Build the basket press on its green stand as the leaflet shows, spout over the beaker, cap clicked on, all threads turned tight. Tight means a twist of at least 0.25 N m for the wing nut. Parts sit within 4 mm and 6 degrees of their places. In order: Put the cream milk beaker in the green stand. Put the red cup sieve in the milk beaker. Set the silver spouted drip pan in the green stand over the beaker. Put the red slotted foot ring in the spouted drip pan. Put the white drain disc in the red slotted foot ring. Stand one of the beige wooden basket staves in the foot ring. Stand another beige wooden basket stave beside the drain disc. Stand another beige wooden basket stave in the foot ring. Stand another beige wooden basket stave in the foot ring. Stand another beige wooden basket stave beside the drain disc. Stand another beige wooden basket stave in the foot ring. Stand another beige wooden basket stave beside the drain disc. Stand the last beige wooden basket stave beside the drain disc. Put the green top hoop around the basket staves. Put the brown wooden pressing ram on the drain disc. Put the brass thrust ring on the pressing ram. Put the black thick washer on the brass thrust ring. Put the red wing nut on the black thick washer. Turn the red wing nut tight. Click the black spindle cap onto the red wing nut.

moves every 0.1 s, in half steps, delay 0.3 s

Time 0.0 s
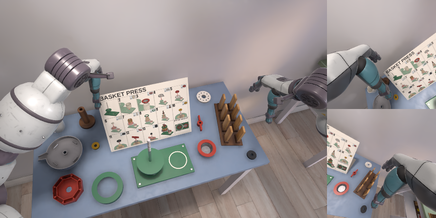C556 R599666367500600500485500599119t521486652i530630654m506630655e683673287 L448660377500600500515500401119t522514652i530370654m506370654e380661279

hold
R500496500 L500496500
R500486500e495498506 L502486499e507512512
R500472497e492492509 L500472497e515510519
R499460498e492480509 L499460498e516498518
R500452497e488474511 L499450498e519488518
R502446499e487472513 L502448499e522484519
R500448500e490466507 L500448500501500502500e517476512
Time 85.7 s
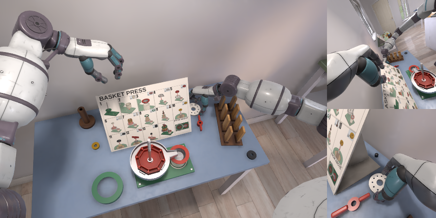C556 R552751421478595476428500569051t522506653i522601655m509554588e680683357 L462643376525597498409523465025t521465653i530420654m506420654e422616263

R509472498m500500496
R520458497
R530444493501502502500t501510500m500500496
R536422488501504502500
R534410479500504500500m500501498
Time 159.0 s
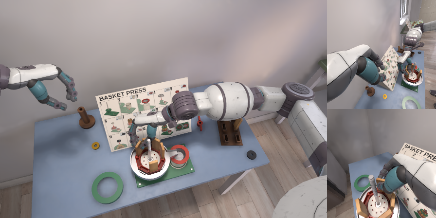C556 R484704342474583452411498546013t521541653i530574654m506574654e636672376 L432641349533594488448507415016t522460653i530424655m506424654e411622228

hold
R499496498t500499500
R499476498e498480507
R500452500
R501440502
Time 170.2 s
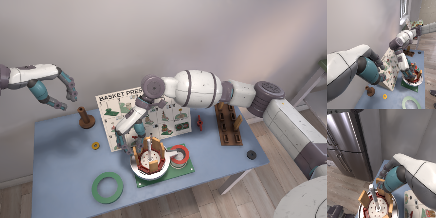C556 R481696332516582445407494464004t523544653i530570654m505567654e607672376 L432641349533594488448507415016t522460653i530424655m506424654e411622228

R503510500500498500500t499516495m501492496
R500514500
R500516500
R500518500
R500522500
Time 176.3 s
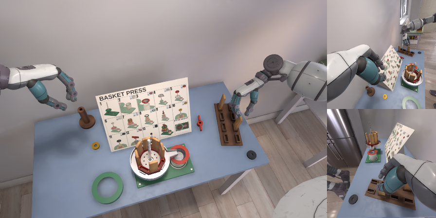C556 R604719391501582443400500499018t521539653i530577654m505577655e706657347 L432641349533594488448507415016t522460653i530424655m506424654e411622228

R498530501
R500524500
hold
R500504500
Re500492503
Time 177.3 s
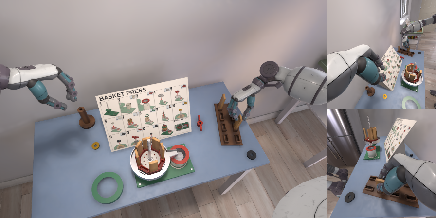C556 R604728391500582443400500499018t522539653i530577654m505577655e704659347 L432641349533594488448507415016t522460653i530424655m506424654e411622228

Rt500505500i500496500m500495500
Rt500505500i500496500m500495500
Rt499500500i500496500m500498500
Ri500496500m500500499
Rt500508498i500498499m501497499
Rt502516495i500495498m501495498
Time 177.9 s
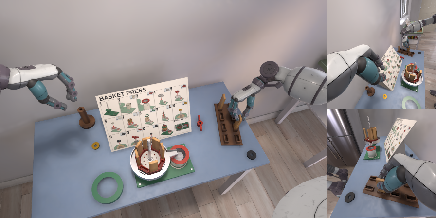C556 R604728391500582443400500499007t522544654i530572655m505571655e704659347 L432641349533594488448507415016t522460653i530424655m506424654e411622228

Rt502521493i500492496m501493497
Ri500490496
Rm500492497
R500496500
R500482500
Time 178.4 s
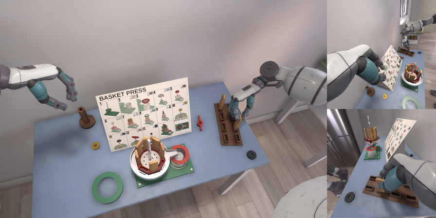C556 R604728391500582443400500499005t522546653i530571654m506571655e704659347 L432641349533594488448507415016t522460653i530424655m506424654e411622228

R500468500
R498460497
R492460493
R478460484499502498500
R462458474
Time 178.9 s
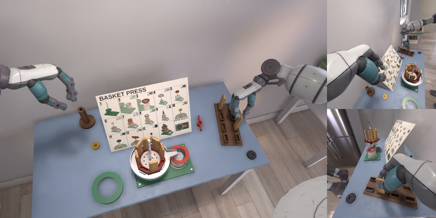C556 R604723391500582443400500499004t522546653i530571654m506570655e705658347 L432641349533594488448507415016t522460653i530424655m506424654e411622228

R444454460500506500500
R430450448498508501500
R422452441498510501500e500488503
R418458439500512503500
R417462440501512502500
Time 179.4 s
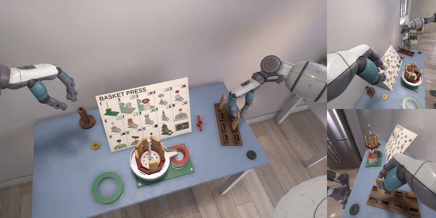C556 R592711383499582443400501503004t522546653i530571654m506570655e706655347 L432641349533594488448507415016t522460653i530424655m506424654e411622228

R415466439500512500500
R415468439498514501500
R414472437500514503500e479504519
R413474438500514503500e473506523
R413474438500514503500e469508526
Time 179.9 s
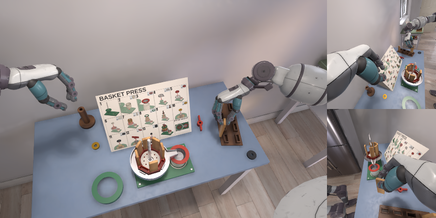C556 R570701366493582443401501513004t522546653i530571654m506570655e703656350 L432641349533594488448507415016t522460653i530424655m506424654e411622228

R411478437500516503500
R410480438501516502500
R410484438500516500500
R408486439501516502500
R407490440500516503500e429516542
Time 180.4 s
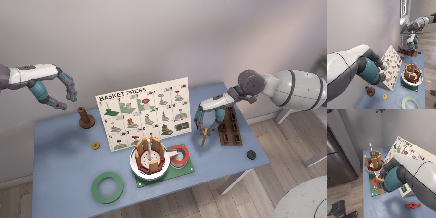C556 R547695350486582445403501526004t522546653i530571654m506570655e693658357 L432641349533594488448507415016t522460653i530424655m506424654e411622228

R408492442500516503500
R408498445501516502500
R408506449501516502500t502517494
R424514463500516500500
R443518475500512500500
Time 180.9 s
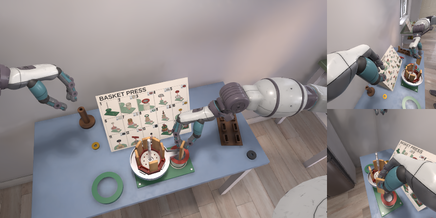C556 R523692335478582447408501539004t522546653i530571654m506570655e673664368 L432641349533594488448507415016t522460653i530424655m506424654e411622228

R469514489
R489506496
R500500500501502502500
R500500500
hold
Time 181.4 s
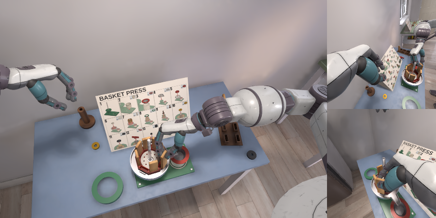C556 R510695329474582449411501546004t522546653i530571654m506570655e659670372 L432641349533594488448507415016t522460653i530424655m506424654e411622228

hold
hold
R497500502504498502500
R494502505505494504500
R492504506505494504500e497494502
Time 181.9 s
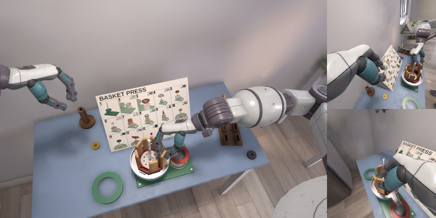C556 R510695329473582449412500547004t522546653i530571654m506570655e659670372 L432641349533594488448507415016t522460653i530424655m506424654e411622228

R492504506505496504500
R494504505
R497510502501498502500
R498512501501498502500
R501514502
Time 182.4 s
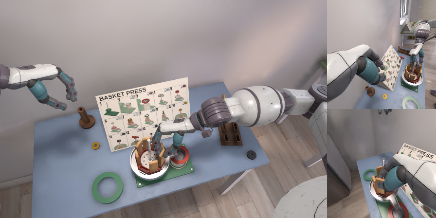C556 R508696330473583452410496543004t522546653i530571654m506570655e658670372 L432641349533594488448507415016t522460653i530424655m506424654e411622228

R500516500
R500518500
R500524500
R500526500
R500518500
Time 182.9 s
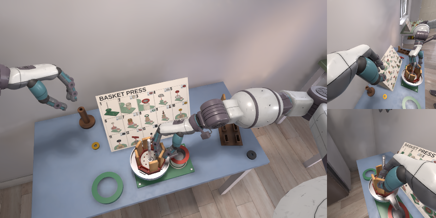C556 R508700331473583452410495542004t522546653i530571654m506570655e659672371 L432641349533594488448507415016t522460653i530424655m506424654e411622228

hold
hold
hold
Rt501509497i499495498m500496498
Rt500499500i500499500m500499500
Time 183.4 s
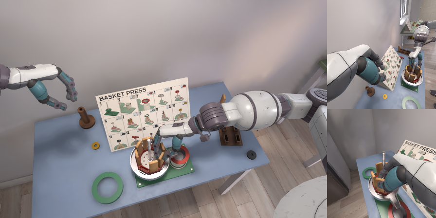C556 R508704330473583452410495542004t522546653i530571654m506570655e659674370 L432641349533594488448507415016t522460653i530424655m506424654e411622228

Ri500501500m500501500
hold
Rt500500499i500501500m500502500
Rt500499500i500501500
Rt500495500i500505500m500505500
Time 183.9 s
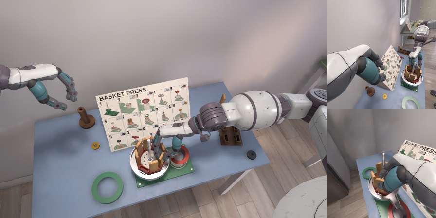C556 R508704331473583452410495542008t522544653i530573654m506571655e659674370 L432641349533594488448507415016t522460653i530424655m506424654e411622228

Rt499495500i500506500m500506499
Ri500504500
Rm500502500
Ri500499500
hold
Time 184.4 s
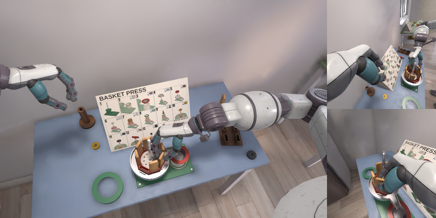C556 R508704331473583452410495542019t522539653i530578654m505577654e659674370 L432641349533594488448507415016t522460653i530424655m506424654e411622228

R500486500
R500462500
R500444500
R500442500e493468513
R507452510e504466509
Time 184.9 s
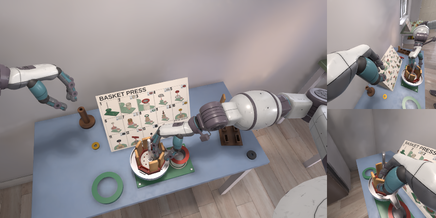C556 R508700331473583452410495543019t522538653i530577654m505578655e659672371 L432641349533594488448507415016t522460653i530424655m506424654e411622228

R521468527503498498500
R538482546506496495500
R554488564511496494500
R564494577515494493500
R569500583517492492500
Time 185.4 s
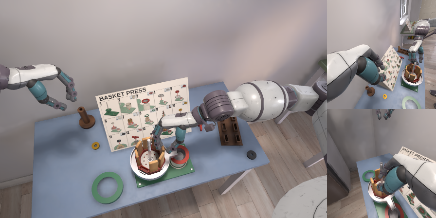C556 R512690336475585454409495541019t522538653i530577654m505578655e662664372 L432641349533594488448507415016t522460653i530424655m506424654e411622228

R572504584518492491500e561464478
R570508582520492490500
R569512581522492489500
R571516579523490490500
R572516581523490490500
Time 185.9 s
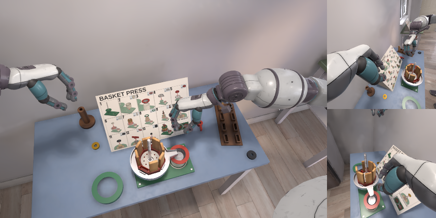C556 R530690358483593467406495535019t522538653i530577654m505578655e678656367 L432641349533594488448507415016t522460653i530424655m506424654e411622228

R571518579523490490500e545480476
R569522578526490491500e540480477
R571524577526490491500e539484475
R571528577527490492500
R571530577528490491500
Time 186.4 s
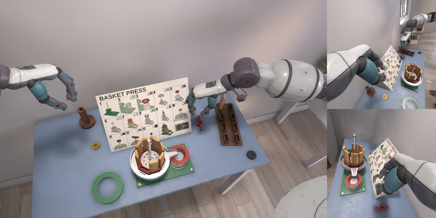C556 R549695380493599486403496525019t522538653i530577654m505578655e690651360 L432641349533594488448507415016t522460653i530424655m506424654e411622228

R571532574530488493500
R572534571530488493500
R572538571532488493500
R569544568534488495500
R570548565534488495500e536488468
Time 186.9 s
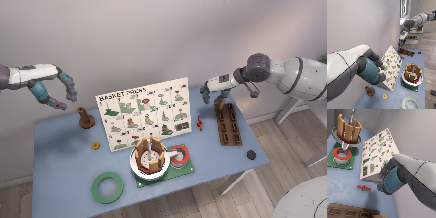C556 R568703401499599511401498514019t521538653i530577654m505578655e700650353 L432641349533594488448507415016t522460653i530424655m506424654e411622228

R565552559534486495500
R552546546532486496500
R541542531526490498500
R525528516519494498500
R510514507
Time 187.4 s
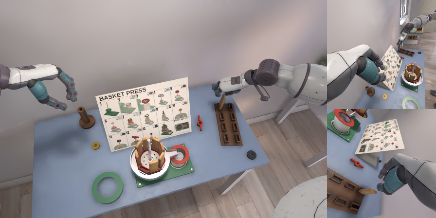C556 R585715418500592539400500501019t521538653i530577654m505578655e709648345 L432641349533594488448507415016t522460653i530424655m506424654e411622228

hold
hold
hold
R500516500501500502500
R500530500
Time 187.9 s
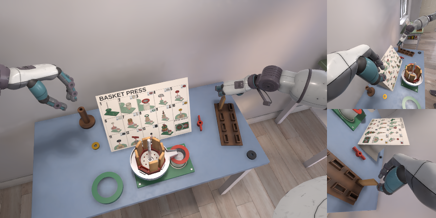C556 R588719421499588547400500499019t521538653i530577654m505578655e711648343 L432641349533594488448507415016t522460653i530424655m506424654e411622228

R500538500
R498534501
R498530501
R500522500
R502512499
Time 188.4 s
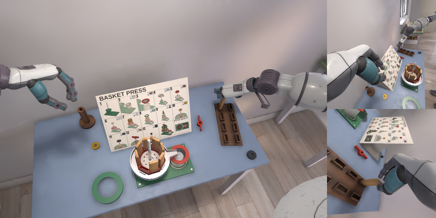C556 R588726421499588547400500499019t521538653i530577654m505578655e710650343 L432641349533594488448507415016t522460653i530424655m506424654e411622228

hold
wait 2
Rt500503500i499497500m500496500
Rt500504500i499496500m500494499
Rt500504500i500496500
Rt500504500i500496500m500495500
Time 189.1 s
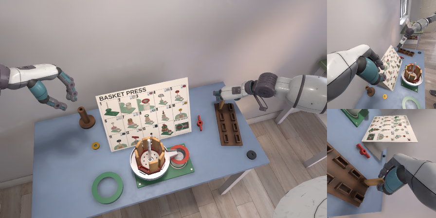C556 R588729421499588547400499499019t521538653i530577654m505578655e710651344 L432641349533594488448507415016t522460653i530424655m506424654e411622228

Rt500504500i500496500m500496500
Ri500495500m500495500
Rt500499500i500495500m500501500
Rt500504499i500498499m501499499
Rt501512496i500495497m501497498
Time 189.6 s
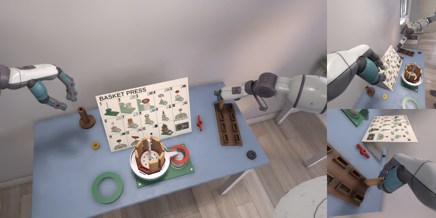C556 R588729421499588547400499499008t522543653i530571655m505570655e710651344 L432641349533594488448507415016t522460653i530424655m506424654e411622228

Rt502519494i500492496m501494497
Rt502518494i500490496
Rm500494498
R500492500
R500476500
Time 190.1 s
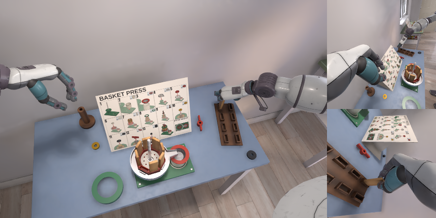C556 R588729421499588547400499499005t522545653i530570654m506570654e710651344 L432641349533594488448507415016t522460653i530424655m506424654e411622228

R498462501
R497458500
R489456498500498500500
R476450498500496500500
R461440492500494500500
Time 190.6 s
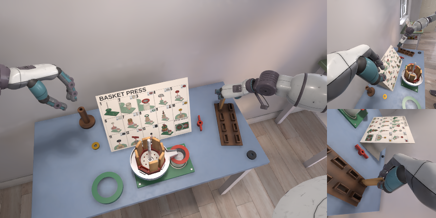C556 R588724421499588547400499499005t522545653i530570654m506570655e710649343 L432641349533594488448507415016t522460653i530424655m506424654e411622228

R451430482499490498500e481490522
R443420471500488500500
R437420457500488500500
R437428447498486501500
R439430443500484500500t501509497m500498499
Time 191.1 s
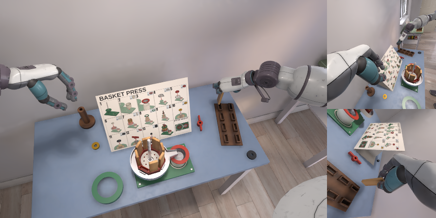C556 R579708418496588547400500493005t522545653i530570654m506570655e707647347 L432641349533594488448507415016t522460653i530424655m506424654e411622228

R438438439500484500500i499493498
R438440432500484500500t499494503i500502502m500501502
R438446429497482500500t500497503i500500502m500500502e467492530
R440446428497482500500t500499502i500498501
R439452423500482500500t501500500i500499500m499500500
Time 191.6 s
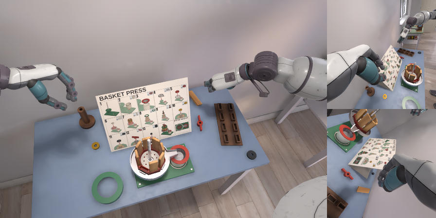C556 R563689403490588547402500480000t522553651i530566653m506565652e700647354 L432641349533594488448507415016t522460653i530424655m506424654e411622228

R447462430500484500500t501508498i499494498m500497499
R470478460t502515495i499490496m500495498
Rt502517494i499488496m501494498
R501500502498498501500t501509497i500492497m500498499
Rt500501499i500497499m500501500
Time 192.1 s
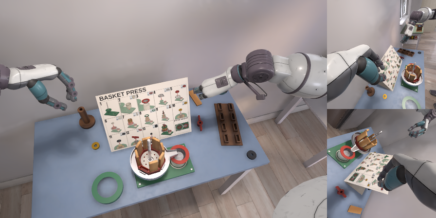C556 R548677385483588545406500465000t521551653i530566655m506564654e690646361 L432641349533594488448507415016t522460653i530424655m506424654e411622228

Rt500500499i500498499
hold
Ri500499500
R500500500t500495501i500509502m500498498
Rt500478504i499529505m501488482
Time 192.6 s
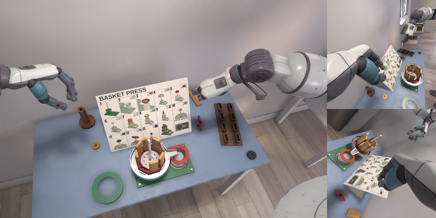C556 R548677384483588544407499464000t521551652i530565655m506563653e691646361 L432641349533594488448507415016t522460653i530424655m506424654e411622228

Rt497453503i495550501m502485459
Rt500447499i495548497m502494449
Rt501460497i494530495m501504461
Rt503479496i496518495
Rt501490498i497512496m500503494
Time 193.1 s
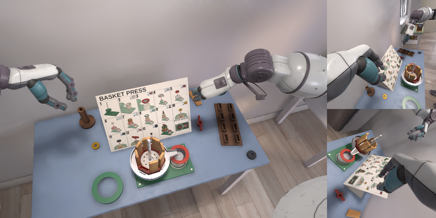C556 R548677384483588544407499464036t519519657i527603659m507548622e691646361 L432641349533594488448507415016t522460653i530424655m506424654e411622228

Rt500495499
hold
hold
R508522517t500502501i499498501
R517546535t500505501i499494500
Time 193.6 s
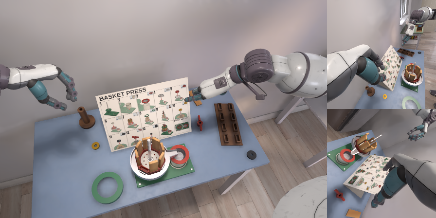C556 R548677384483588544407499464083t521487652i522625654m508554593e691646361 L432641349533594488448507415016t522460653i530424655m506424654e411622228

R524568552500498500500t500508501i500491500
R529578564t500511501i500490500
R532584569501498502500t500511500i500490500
R532584569503498500500t500507499i500490500
R531584570503498500500t500504499i500489497e508514491
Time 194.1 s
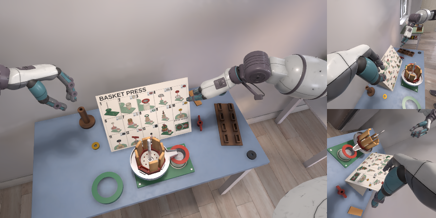C556 R551687392482588543407499463074t521492653i521617654m508554593e694650358 L432641349533594488448507415016t522460653i530424655m506424654e411622228

R529586571503496500500t500506500i501490491
R523586573t500509500i502490486
R518590569502496499500t500509498i503491484
R509592564503496500500t500510492i501496492
R502598559503496500500t502511485i501497495
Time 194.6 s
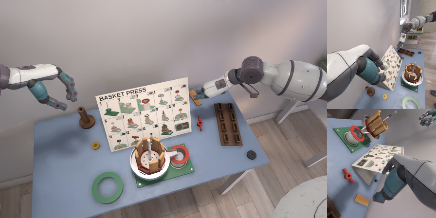C556 R559709411480588544408499461051t521505653i522599648m508554593e695655356 L432641349533594488448507415016t522460653i530424655m506424654e411622228

R496600554t502511482e464540515
R491596547503498500500t501504490e459540516
R489582538t501504494e464538512
R492566529t500500502i500498499m500500499e470532507
R495536516t500500499i500499500
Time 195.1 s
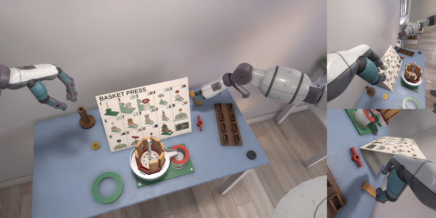C556 R560735427479587544409499458030t524523637i525591635m508554593e686666360 L432641349533594488448507415016t522460653i530424655m506424654e411622228

Rt500499500
R502500499502500499500t500503499i500498500m500500499
Rt500502498i500501500m500500501
R500502500m500500501
R500520500
